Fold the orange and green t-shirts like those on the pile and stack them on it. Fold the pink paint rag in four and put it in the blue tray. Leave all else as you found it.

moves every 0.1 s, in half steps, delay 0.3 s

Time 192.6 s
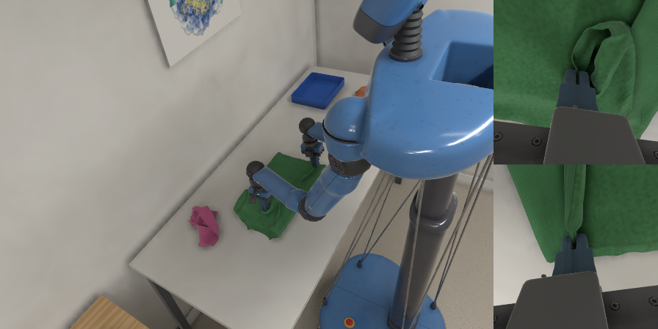C544 R532827568512599493416514552004e587766522 L470826509504600497585495447002e518760449

hold
hold
hold
hold
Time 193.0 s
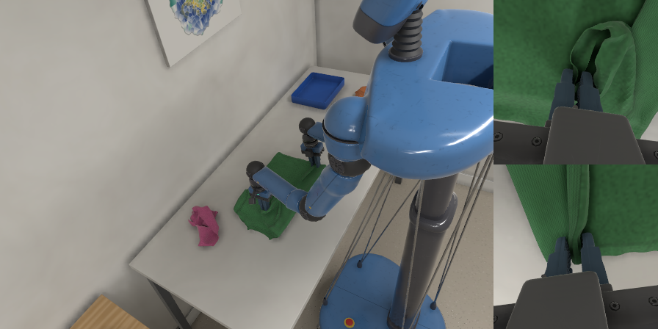C544 R532827568512599493416514552023e587766522 L470826509504600497585495447023e518760449

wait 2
R494502506504500506500 L494502504
R483504511507500513500 L483504509502500502500
R477504514507500513500 L477504514
R475502514505500508500 L475502516502500502500
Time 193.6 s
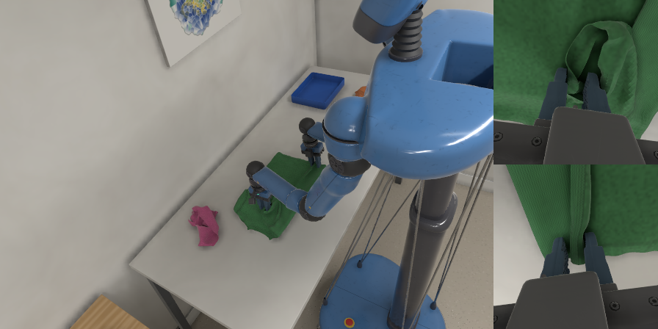C544 R532827568510599494415512552023e587766522 L469827509504600497585495447022e518759450

R477502514504500506500 L475502516502500504500
R477500514504500506500 L473502516502500504500
R479490512504500506500 L475492512502500504500
R481476511 L479476508
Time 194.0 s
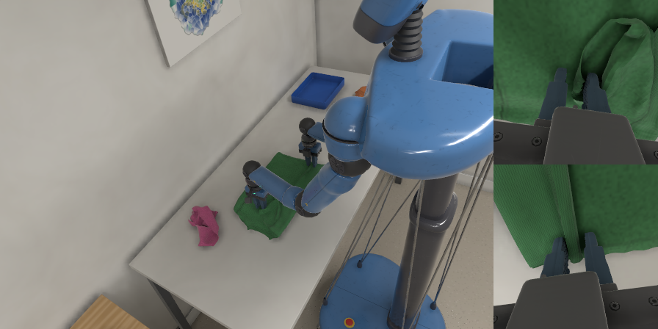C544 R526828572503600498415504552023e587766522 L464827513502600499585498447022e514757453

R477464516502500502500 L478468502502500502500
R466458523 L474462496
R451460536 L469462488502500502500
R436466549500500502500 L461464483504500504500
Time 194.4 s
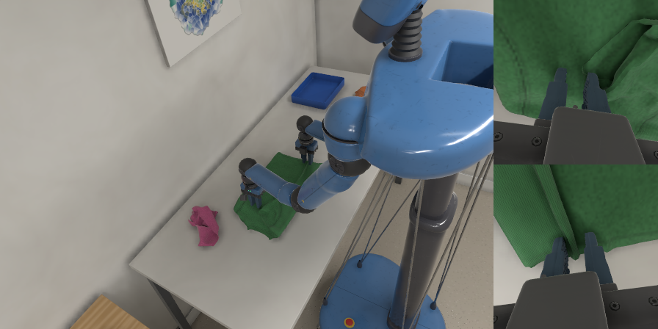C544 R522823575500600500415500552023e584765524 L458823515500600500585500447022e511755455

R428468555502500502500 L457468481504500504500
R426466555502500502500 L459468479502500504500
R428466555502500502500 L459468479502500504500
R430466555502500504500 L459468481502500504500
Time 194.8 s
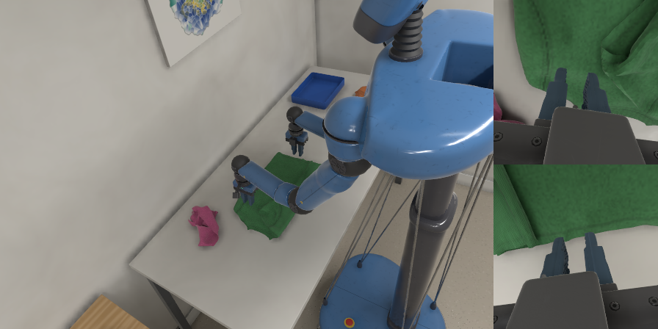C544 R508816585499600501415499552023e571760534 L450815511497600502585503447022e509755454

R451476536 L473476486502500504500
R481488515 L488490493
hold
hold
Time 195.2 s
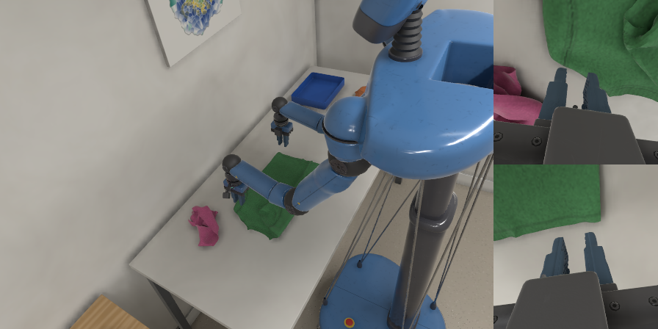C544 R494809596497600501415497552023e558751545 L442809507494600504585507447022e506754452

hold
hold
hold
R500502498
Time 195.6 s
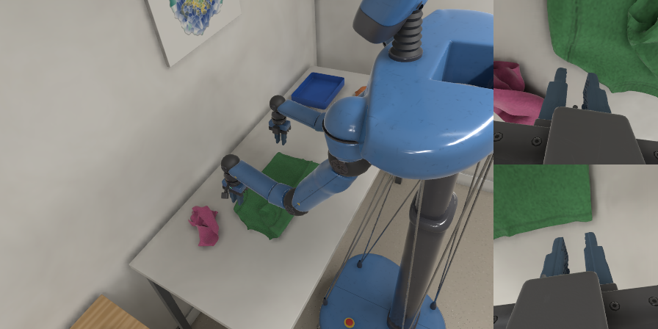C544 R494809596497600501415496552023e558751545 L442809507494600504585507447022e506754452

hold
hold
hold
R500506500e500508500 L500506500e500506500
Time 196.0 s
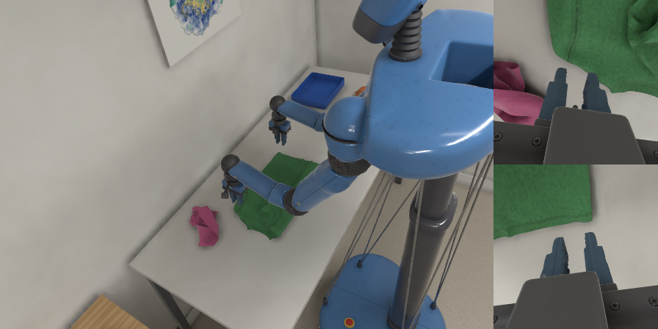C544 R494809596497600502415496552023e558751545 L442809507494600504585507447022e506754452

R500520500e500522500 L500520500e500522500
R500536500e500536500 L500534500e500536500
R500542500e500542500 L500542500e500542500
R500540500e500542500 L500540500e500542500
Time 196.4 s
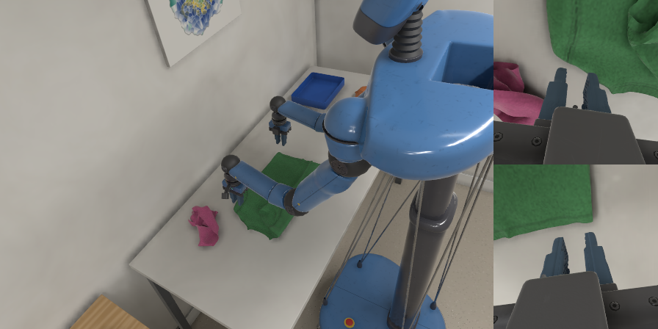C544 R494811596497600502415496552023e558753545 L442811507494600504585507447022e506756452

R500530500e500534500 L500530500e500534500
Re500518500 L502514500e500518500
R502500500
hold
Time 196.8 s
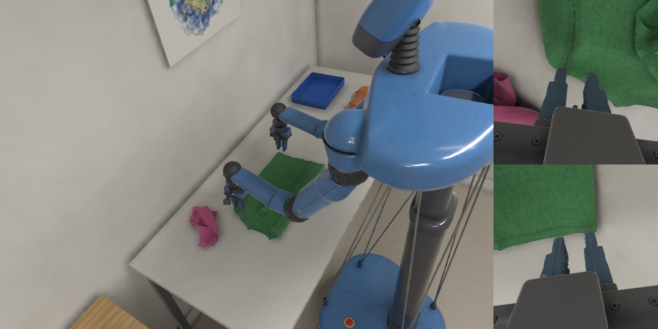C544 R494820596497600501415497552023e558762545 L442820507494600504585507447022e506765452

L500500498
hold
R498502500500500498510 L498500502500500498515
R488508499498500494500 L489508519497500492500
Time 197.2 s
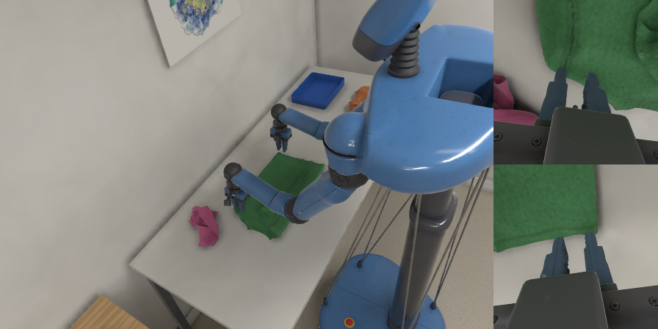C544 R494820596497600502415496552023e558762545 L442820507494600504585507447022e506765452

R476514500495500492500 L479514539491498485500
R474516502493500489500 L477514542489498485500
R478516502495500490500 L479514535491500487500
R484516501496500494500 L484516527495500490500
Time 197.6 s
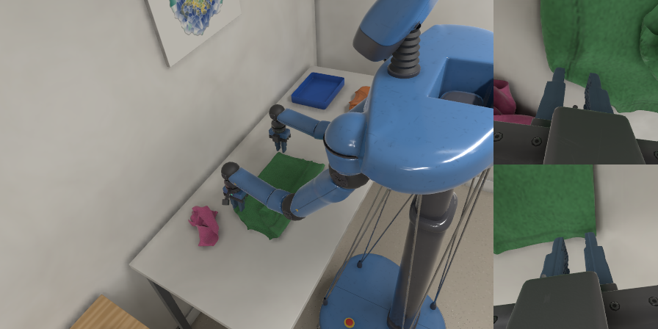C544 R491822596501600500415501552033e554759547 L440822511500600500585500448038e499759458

R492522499498500498500 L493522514
R500528498 L502528500
R502524498 L504526496500500500500
R500516500 L500516500
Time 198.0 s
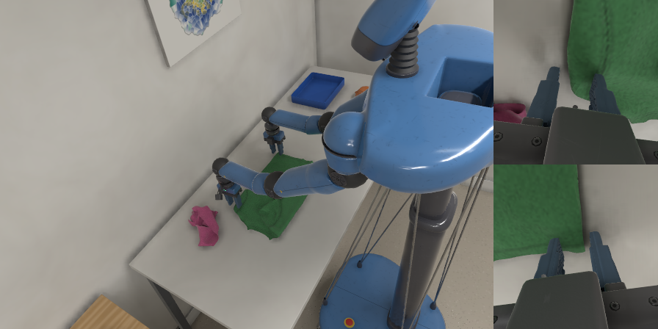C544 R487826596506600496415507552033e547751551 L436826518507600496585491448037e489745468

L500510500
hold
hold
R506506496500500498468 L504508496498500500463
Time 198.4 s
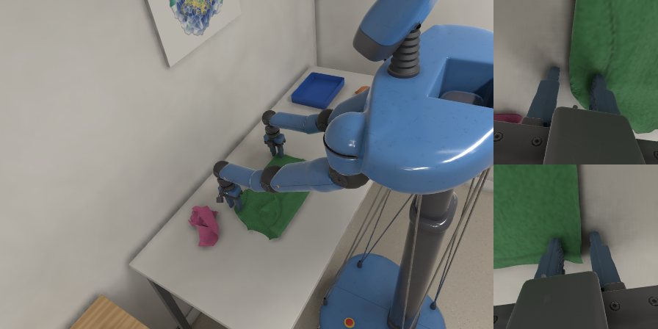C544 R488830596506600497415507552033e546749552 L436829517507600496585492448038e487741470

R513506493 L511508493
R517506491 L517508489
R517506489 L519506487
R515506491
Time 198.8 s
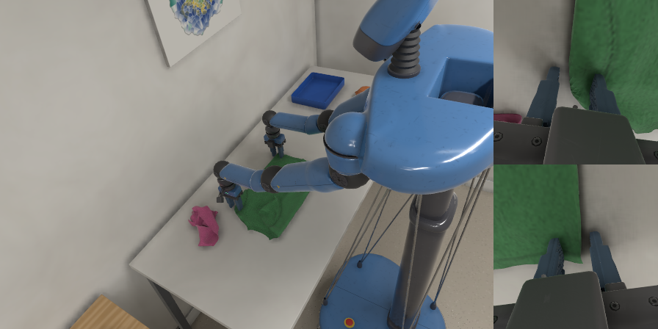C544 R488830596506600497415506552033e547752551 L437829517507600495585492448037e488744469

L504508496
hold
hold
hold
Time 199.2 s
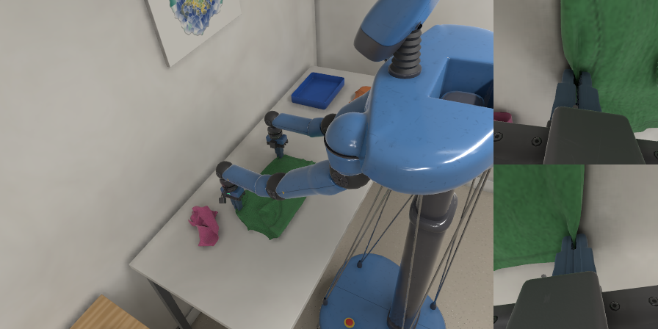C544 R491829594506600497415507552003e549754549 L439829515507600496585492448003e491748467

hold
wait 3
R502492498502500504500 L502490498502500502500
R504478496504500506500 L504474496504500506500
R510472495504500506500 L511466493505500508500
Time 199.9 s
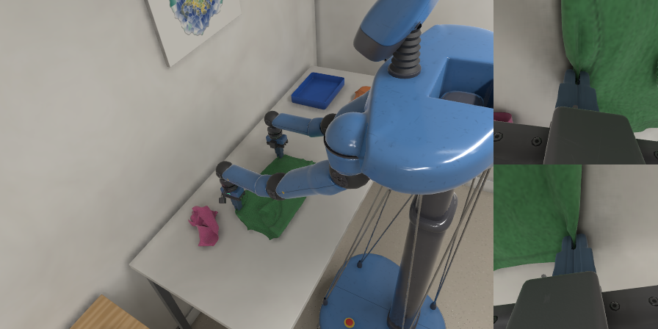C544 R491829594506600497415507552003e549754550 L439829516507600495585491448003e491748467

R517470491504500506500 L519466487505500508500
R521474488505500508500 L523470484503500508500
R521478486505500508500 L527474484504500506500
R523484486504500506500 L529478482506500506500
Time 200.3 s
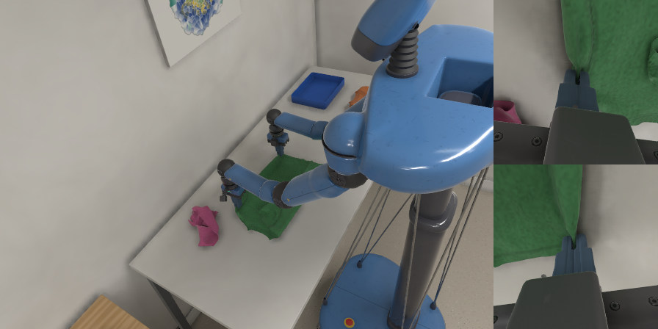C544 R492824593501600499415502552003e555761545 L441823514502600499585498448003e499758460

R525488486504500506500 L532482480506500506500
R529490482504502506500 L534488479503500508500
R529492482505500508500 L536490477503500508500
R529496482505500508500 L536494479504500506500
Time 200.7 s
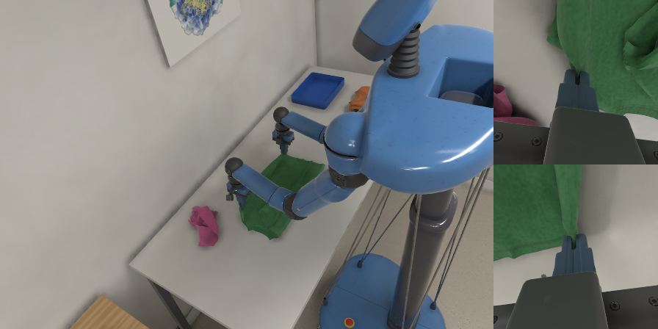C544 R498820590496600503415495552003e564767539 L447817510496600503585505448003e507766453

R527500482504500506500 L534500480504500506500
R525506486504500506500 L530506480505500508500
R523510488505500508500 L527510482505500508500
R521512488505500508500 L525514484505500508500
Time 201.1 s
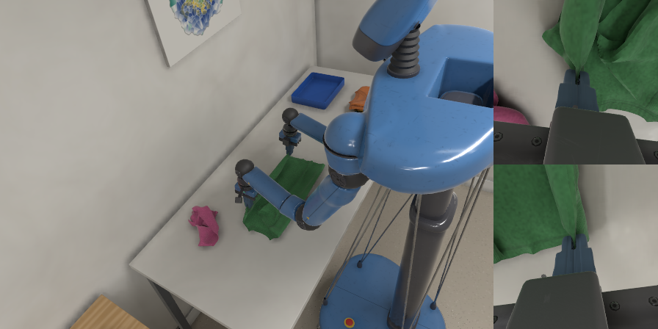C544 R504819586490599507416488552003e572772533 L455816506490599506585511448003e516771446

R519514487504500506500 L523516486505500508500
R517516491504500506500 L521520488504500506500
R513518493505500508500 L517522491504500506500
R508520495505500508500 L511524493505500508500
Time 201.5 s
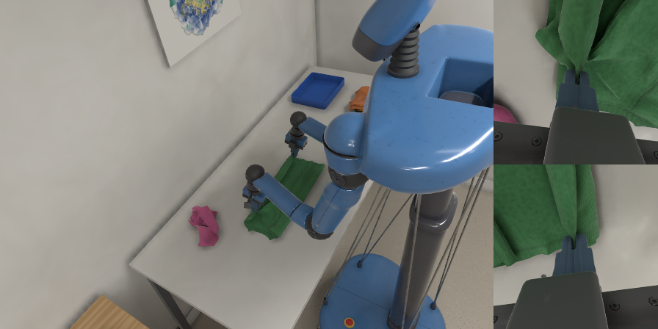C544 R509822583484598510416482552003e580775528 L461819502484598510584519449003e524775439

R506520496506500506500 L506522494505500508500
R502514498 L502514498
R500504500500500502500 L500504500
hold
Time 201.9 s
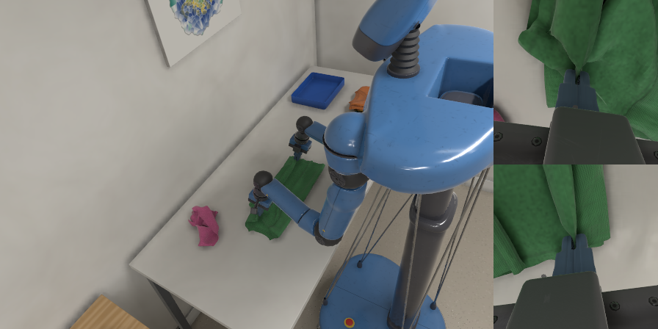C544 R511826582479597514418475551003e585777524 L463824500479597513583525449003e530777434

hold
hold
hold
R500500498500500500520 L500500498500500500519
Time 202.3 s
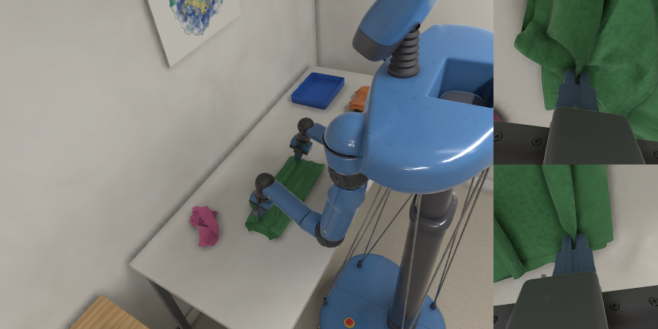C544 R511827582478597513418475551003e585777523 L463825500478597513582525449003e530777434

L500500500
R500500500
hold
hold
hold
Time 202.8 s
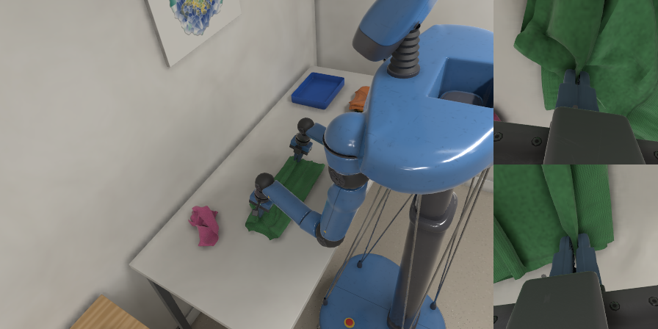C544 R511827582479597513418475551022e585777523 L463825500479597513582525449003e530777434

hold
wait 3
R504500496498500496500 L504500496498500496500
R515504491493500487500 L515502491493500487500
R525506486487500481500 L521504488487500481500
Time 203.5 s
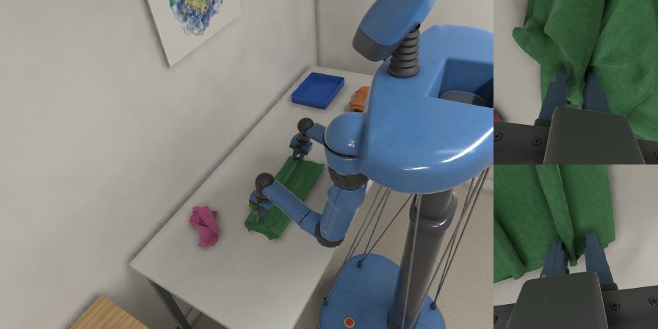C544 R511827582478597513418475551023e585777523 L463825500478597513582525449022e530777434

R527504484488500479500 L525504486489500481500
R527502482489500481497 L525502484491500485500
R529502482489500483509 L527502482491500487500
R525490484491500487500 L525492486495500492500
